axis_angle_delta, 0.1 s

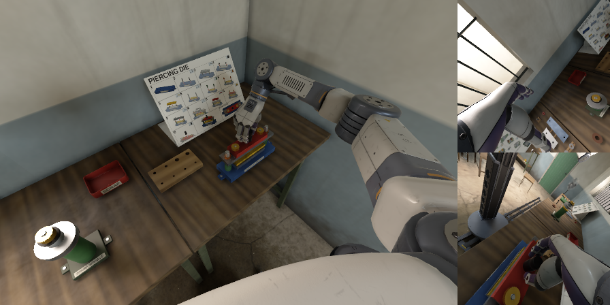R 574 -271 994, 0 0 -100, -50 87 0, 32, tips 15 23 125, 23 70 126, 6 71 126, -9 40 66, -21 39 60. L 358 515 1380, 0 0 -100, -100 0 0, 96, tips 15 12 123, 21 -106 124, 4 -106 125, -13 -107 122, -28 -104 102. Base. Head -20 51. Camera 122 -26 1518, 60 -22 -77, -35 -94 0

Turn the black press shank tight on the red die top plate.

right position: 0.0 0.0 0.0; rotation: -0.90 0.20 -0.38 0.2; gripper: 2.9; thumb: 0.0 0.2 0.0; index: 0.0 -0.3 0.0; middle: 0.0 -0.2 0.0; ring: 0.0 0.0 0.0; little: 0.0 0.0 0.0
left position: 0.0 0.0 0.0
base: 0.0 0.0 0.0
